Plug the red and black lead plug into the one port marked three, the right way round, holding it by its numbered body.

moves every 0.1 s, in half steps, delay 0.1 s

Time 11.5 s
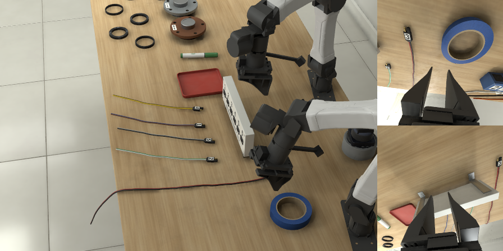C543 R557802602495600499512500401035 L555813518464593496513501401035

R526516384506504499500 L494478391505538483500
R531514394508504497500 L487478397504536487500
R532514396508502497500 L483480406501526492500
R529516394508500499500 L479484420497516496500
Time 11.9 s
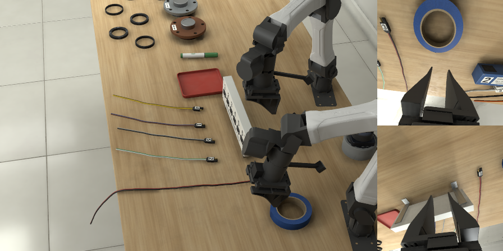C543 R560804586495600500514501401035 L553810503469595500505502400035

R517522384502494502500 L483490448
R503530372497490507500 L494494473
R487544368491486510500 L498498490500506498500
R473560371488486512500
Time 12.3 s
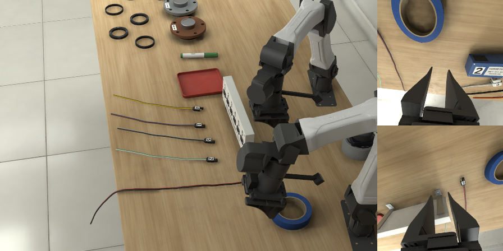C543 R563807567494600500519501402035 L550808494469595500502500400035

R466574394491486510500
R465582423497488507500
R471576446501490504500
R478564465502492502500
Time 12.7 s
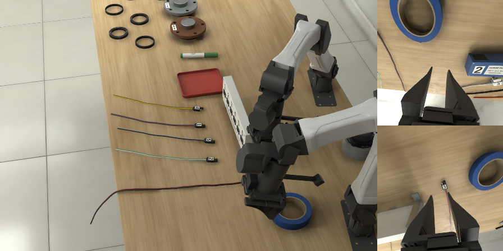C543 R559817552492600496525499403035 L550808494469595500501500400035

R484544478
hold
hold
hold
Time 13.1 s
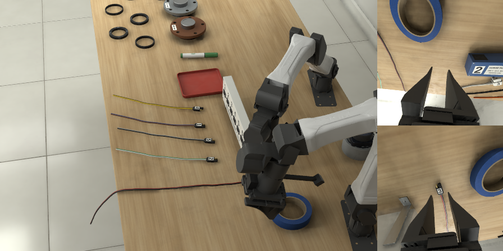C543 R557824549492600498527500404035 L550808494469595500501500400035

R495502497500498502500
hold
hold
hold
